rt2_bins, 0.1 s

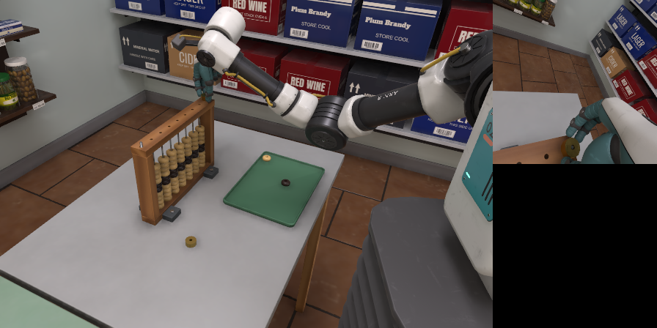R 509 -542 229, -1 1 -100, 48 -88 -1, 25, tips 14 27 124, 24 67 125, 6 67 126, -10 42 56, -22 42 51. Base. Camera 340 381 650, 4 -82 -57, -100 -8 4

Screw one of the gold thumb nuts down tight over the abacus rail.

0 128 128 127 129 128 169 185 129 127 128 128 128 128 128 128 128 128 128 130 128 128 130 128 128 128
